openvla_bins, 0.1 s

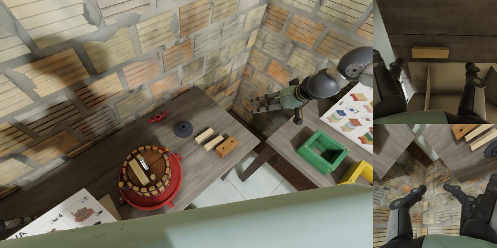R 363 -76 691, -3 14 99, -100 6 -3, 34, tips 0 -27 145, 23 103 129, 0 25 146, -23 98 133. L -648 404 644, -2 51 86, 82 -49 31, 126, tips 0 76 145, 23 -103 129, 0 -74 146, -23 -102 130. Base. Camera 868, 0 -54 -84

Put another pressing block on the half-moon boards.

128 128 128 128 128 128 70 128 128 128 128 128 128 128 128 128 128 128 128 126 133 130 128 127 126 255 128 128 128 128 128 128 128 128 128 128 128 128 128 128 128
